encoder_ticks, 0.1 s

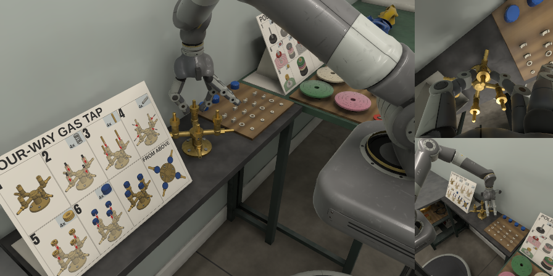R joints -29 51 -50 97 -116 -65 -75, 632 -64 112, 0 0 -100, -60 -80 0, 27, tips 0 -27 176, 30 121 160, 0 23 178, -30 125 157. Torso joints 757. Base. Camera 8 666 727, 49 -62 -61, -79 -62 0
1717,2625,1474,3150,731,1304,1200,27,0,-27,176,30,121,160,0,23,178,-30,125,157,757,0,0,2048

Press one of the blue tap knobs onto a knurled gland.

1717,2625,1474,3151,731,1304,1200,10,0,-18,175,30,124,158,0,13,176,-30,124,158,757,0,0,2048
